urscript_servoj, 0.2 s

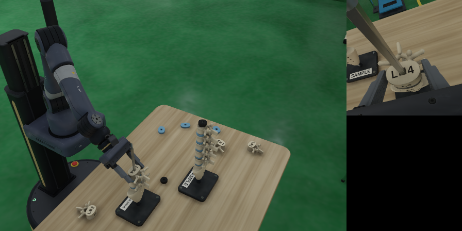R joints 25 28 92 -124 -24 -72, 609 -171 194, 76 3 -65, 3 -100 -1, 61. Torso joints 422. Base. Camera 1138 -767 1089, -41 66 -63, 85 53 0
servoj([0.4362, 0.4828, 1.6097, -2.1627, -0.4259, -1.2481])
rq_move(113)
set_torso([0.422])
set_base([0.000, 0.000, 0.0000])

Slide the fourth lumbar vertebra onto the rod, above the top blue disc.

servoj([0.4360, 0.4811, 1.6108, -2.1650, -0.4265, -1.2462])
rq_move(103)
set_base([0.000, 0.000, 0.0003])
